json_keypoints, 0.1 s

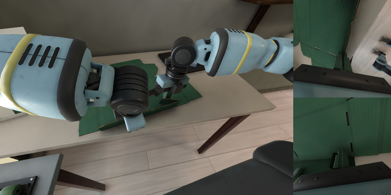R 512 -193 29, -1 14 -99, 9 -99 -14, 0. L 454 -33 49, 32 3 -95, -94 -6 -32, 2. Base. Head -17 48. Camera 233 -23 395, 64 -20 -74, -29 -96 0
{"right": {"points": [512.7, -209.6, 147.8, 511.0, -183.1, 30.4, 512.8, -202.8, 27.6]}, "left": {"points": [415.0, -36.0, 162.4, 443.1, -33.2, 45.3, 464.2, -31.9, 52.5]}, "base": [0.0, 0.0, 0.000], "head": [-0.298, 0.839]}

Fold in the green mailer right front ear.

{"right": {"points": [511.4, -208.4, 147.8, 509.4, -181.6, 30.4, 511.3, -201.3, 27.6]}, "left": {"points": [415.5, -35.9, 160.8, 443.4, -34.1, 43.7, 462.4, -32.9, 49.9]}, "head": [-0.299, 0.837]}
